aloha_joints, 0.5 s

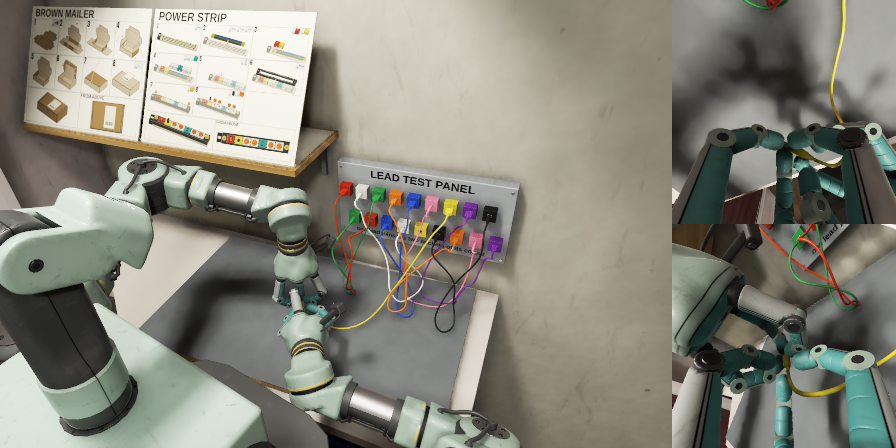R joints 55 17 -93 121 -2 -73 -92, 467 144 120, 72 68 -15, 1 -23 -97, 22, tips 0 -18 132, 16 10 132, -16 10 132. L joints 99 35 -103 107 -117 97 -36, 484 160 107, 3 2 -100, 21 -98 -1, 7, tips 0 13 132, 8 -4 131, -11 -6 132. Torso joints 326. Base. Camera -52 -350 799, 66 50 -56, 57 -82 -6
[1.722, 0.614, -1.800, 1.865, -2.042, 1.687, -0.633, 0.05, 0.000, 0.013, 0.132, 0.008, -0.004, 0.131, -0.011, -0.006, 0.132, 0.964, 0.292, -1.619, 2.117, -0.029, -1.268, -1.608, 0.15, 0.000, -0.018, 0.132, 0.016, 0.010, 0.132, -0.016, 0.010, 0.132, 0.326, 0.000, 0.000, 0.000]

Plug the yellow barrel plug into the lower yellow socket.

[1.722, 0.614, -1.800, 1.865, -2.042, 1.687, -0.633, 0.00, 0.000, 0.009, 0.130, 0.006, -0.003, 0.130, -0.006, -0.002, 0.129, 0.966, 0.282, -1.621, 2.084, -0.041, -1.244, -1.603, 0.14, 0.000, -0.017, 0.132, 0.015, 0.009, 0.132, -0.015, 0.009, 0.132, 0.326, 0.000, 0.000, 0.000]
